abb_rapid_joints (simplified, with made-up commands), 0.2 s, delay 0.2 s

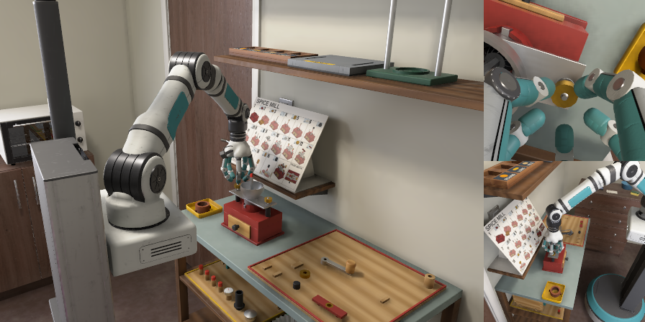R joints -39 49 76 0 56 -26, 559 410 191, -1 -1 -100, 42 91 -1, 38, tips 0 -27 147, 26 -8 147, 16 21 146, -16 22 147, -26 -8 146. Torso joints 811. Camera -193 -948 818, 46 82 -34, 87 -49 0
MoveAbsJ [-39.3,48.7,75.8,0.0,56.1,-25.6], v10, fine, tool0;
g_MoveTo 37.7;
Set_thumb [0.0,-27.2,146.7];
Set_index [26.0,-8.2,146.7];
Set_middle [15.9,21.4,146.2];
Set_ring [-15.6,21.6,146.6];
Set_little [-25.6,-8.2,146.1];
Set_torso [811.0];

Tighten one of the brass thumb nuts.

MoveAbsJ [-39.9,46.7,76.7,0.2,57.3,-14.8], v80, fine, tool0;
g_MoveTo 60.9;
Set_thumb [0.0,-40.4,146.4];
Set_index [38.3,-12.8,146.6];
Set_middle [23.2,32.2,146.1];
Set_ring [-24.0,32.1,146.5];
Set_little [-37.6,-12.8,146.1];
